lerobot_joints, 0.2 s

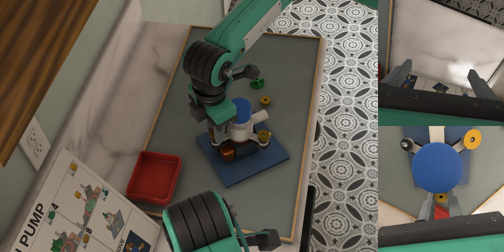R joints 92 40 -92 99 -89 89 -160, 600 -187 121, -1 0 -100, -62 78 0, 23. L joints 91 41 -77 103 -87 103 -117, 574 184 210, 0 0 -100, 0 100 0, 110. Torso joints 693. Base. Camera 495 464 980, 15 -60 -78, -99 -11 -10
{"right_j1.pos": 91.6, "right_j2.pos": 40.3, "right_j3.pos": -91.7, "right_j4.pos": 99.2, "right_j5.pos": -88.9, "right_j6.pos": 89.2, "right_j7.pos": -159.6, "right_grip.pos": 21, "left_j1.pos": 90.5, "left_j2.pos": 40.7, "left_j3.pos": -77.0, "left_j4.pos": 103.1, "left_j5.pos": -86.7, "left_j6.pos": 102.9, "left_j7.pos": -117.2, "left_grip.pos": 100, "t1.pos": 693.4, "forward.pos": 0.0, "left.pos": 0.0, "turn_left.pos": 0.0}

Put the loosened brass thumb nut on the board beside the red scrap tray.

{"right_j1.pos": 92.6, "right_j2.pos": 40.3, "right_j3.pos": -91.1, "right_j4.pos": 99.1, "right_j5.pos": -87.9, "right_j6.pos": 90.4, "right_j7.pos": -158.4, "right_grip.pos": 0, "left_j1.pos": 90.5, "left_j2.pos": 40.7, "left_j3.pos": -77.0, "left_j4.pos": 103.1, "left_j5.pos": -86.7, "left_j6.pos": 102.9, "left_j7.pos": -117.1, "left_grip.pos": 100, "t1.pos": 693.4, "forward.pos": -0.1, "left.pos": 0.0, "turn_left.pos": 0.0}
